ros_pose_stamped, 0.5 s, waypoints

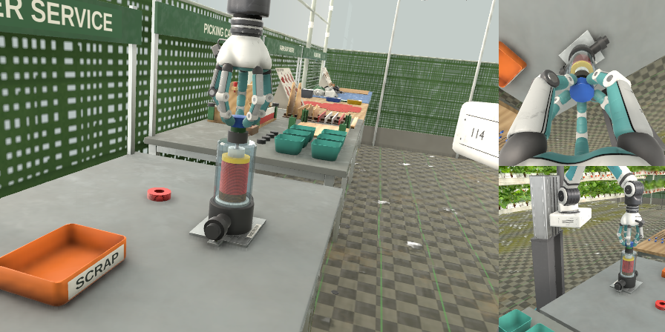R 471 -318 236, 0 0 -100, -91 42 0, 38, tips 0 -26 148, 25 -9 148, 16 22 148, -16 22 148, -25 -8 148. Base. Camera 545 454 353, -13 -96 -27, -99 11 9
pose: {position: {x: 0.4706, y: -0.3179, z: 0.2356}, orientation: {x: 0.537, y: -0.844, z: -0.003, w: 0.000}}
gripper: {position: 0.0377}
thumb: {thumb_x: 0.0000, thumb_y: -0.0264, thumb_z: 0.1479}
index: {index_x: 0.0254, index_y: -0.0089, index_z: 0.1481}
middle: {middle_x: 0.0163, middle_y: 0.0216, middle_z: 0.1483}
ring: {ring_x: -0.0160, ring_y: 0.0219, ring_z: 0.1479}
little: {little_x: -0.0255, little_y: -0.0075, little_z: 0.1480}
base: {forward: 0.0000, left: 0.0000, turn_left: 0.000}

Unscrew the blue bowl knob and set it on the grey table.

pose: {position: {x: 0.4707, y: -0.3186, z: 0.2357}, orientation: {x: 0.795, y: -0.607, z: -0.002, w: -0.001}}
gripper: {position: 0.0191}
thumb: {thumb_x: 0.0000, thumb_y: -0.0044, thumb_z: 0.1350}
index: {index_x: -0.0048, index_y: 0.0017, index_z: 0.1275}
middle: {middle_x: -0.0034, middle_y: -0.0047, middle_z: 0.1278}
ring: {ring_x: 0.0022, ring_y: -0.0026, ring_z: 0.1283}
little: {little_x: 0.0041, little_y: 0.0012, little_z: 0.1284}
base: {forward: -0.0001, left: 0.0000, turn_left: 0.000}
